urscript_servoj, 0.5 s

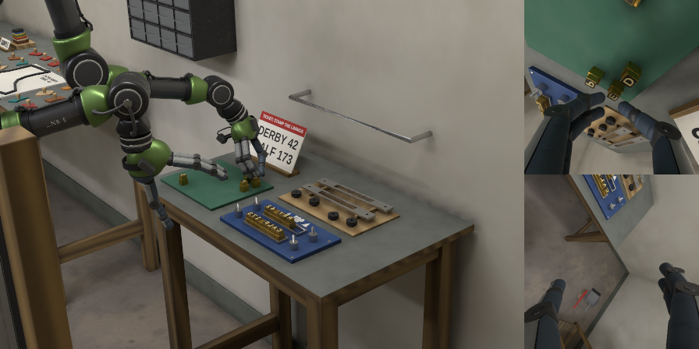R joints 2 -31 134 0 -102 0, 361 -231 229, 67 -2 -74, 74 -2 67, 126, tips 0 -75 146, 12 74 147, -12 74 147. L joints 16 3 74 3 -43 -135, 539 279 45, 21 -46 -86, 62 75 -25, 17, tips 0 18 145, 12 -17 146, -12 -16 146. Torso joints 825. Base. Camera 348 -1615 888, 10 91 -41, 99 -13 -4
servoj([0.0377, -0.5345, 2.3470, 0.0000, -1.7737, -0.0066]) # right
rq_move(0) # right
set_thumb([0.000, -0.075, 0.146]) # right
set_index([0.012, 0.074, 0.147]) # right
set_middle([-0.012, 0.074, 0.147]) # right
servoj([0.2857, 0.0546, 1.2980, 0.0507, -0.7479, -2.3527]) # left
rq_move(220) # left
set_thumb([0.000, 0.018, 0.145]) # left
set_index([0.012, -0.017, 0.146]) # left
set_middle([-0.012, -0.016, 0.146]) # left
set_torso([0.825])
set_base([0.000, 0.000, 0.0000])

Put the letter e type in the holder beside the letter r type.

servoj([0.2855, 0.0658, 1.2519, 0.0517, -0.7121, -2.3544]) # left
rq_move(247) # left
set_thumb([0.000, 0.011, 0.145]) # left
set_index([0.012, -0.011, 0.146]) # left
set_middle([-0.012, -0.009, 0.146]) # left
set_base([0.000, 0.000, -0.0001])
